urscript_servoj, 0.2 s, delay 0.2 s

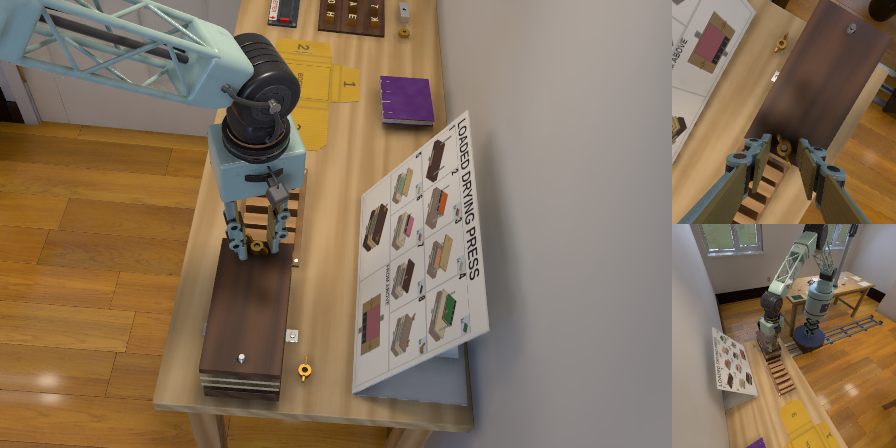R joints 59 54 71 0 55 100, 521 -829 138, 0 0 -100, -35 94 0, 40. Torso joints 155. Base. Camera -70 -893 995, 60 -6 -80, 3 -100 10
servoj([1.0356, 0.9440, 1.2349, -0.0011, 0.9640, 1.7476])
rq_move(197)
set_torso([0.155])
set_base([0.000, 0.000, 0.0000])

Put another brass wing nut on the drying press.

servoj([1.0440, 0.9091, 1.2167, -0.0013, 1.0164, 1.6860])
set_base([0.000, 0.000, 0.0001])
